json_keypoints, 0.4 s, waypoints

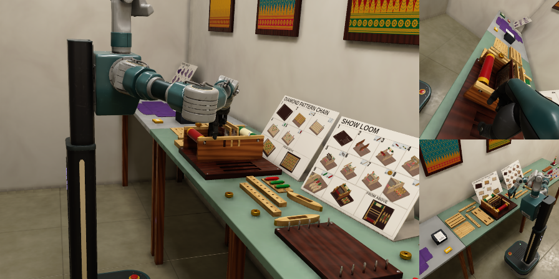R 386 -109 957, 0 0 -100, 14 99 0, 23, tips 15 21 124, 15 73 125, 6 43 74, -10 40 66, -21 39 59. Base. Camera -181 -1612 1348, 33 91 -25, 94 -33 5
{"arm": {"points": [386.2, -109.0, 1076.6, 383.2, -130.1, 956.6, 389.3, -88.0, 956.6], "thumb": [15.0, 20.7, 124.4], "index": [15.2, 73.1, 125.0], "middle": [6.5, 43.4, 74.0], "ring": [-9.9, 40.2, 66.0], "little": [-21.3, 39.2, 59.4]}, "base": [0.0, 0.0, 0.000]}

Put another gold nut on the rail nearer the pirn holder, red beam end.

{"arm": {"points": [369.8, -257.8, 1040.3, 361.8, -277.7, 920.3, 377.4, -237.9, 920.3], "thumb": [14.7, 20.6, 124.3], "index": [15.1, 73.1, 125.0], "middle": [6.5, 43.3, 74.0], "ring": [-9.9, 40.3, 65.8], "little": [-21.1, 39.2, 59.4]}, "base": [0.0, 0.1, 0.000]}
